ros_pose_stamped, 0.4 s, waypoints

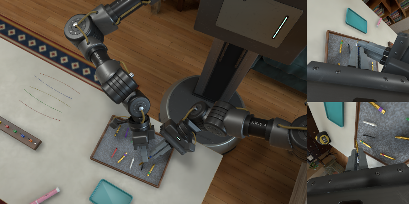R 587 -149 88, 48 39 -79, -73 -33 -60, 6. L 565 -123 100, 67 -47 -57, -18 -85 49, 4. Camera 826 -57 1033, -42 -14 -90, -41 91 5
right_pose: {position: {x: 0.5865, y: -0.1491, z: 0.0876}, orientation: {x: -0.807, y: 0.493, z: -0.108, w: 0.305}}
right_gripper: {position: 0.0058}
left_pose: {position: {x: 0.5647, y: -0.1232, z: 0.0995}, orientation: {x: 0.886, y: 0.012, z: 0.377, w: 0.269}}
left_gripper: {position: 0.0038}

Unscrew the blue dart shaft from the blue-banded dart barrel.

right_pose: {position: {x: 0.5864, y: -0.1498, z: 0.0882}, orientation: {x: -0.806, y: 0.494, z: -0.109, w: 0.306}}
right_gripper: {position: 0.0002}
left_pose: {position: {x: 0.5639, y: -0.1234, z: 0.1001}, orientation: {x: 0.760, y: 0.455, z: 0.190, w: 0.423}}
left_gripper: {position: 0.0000}
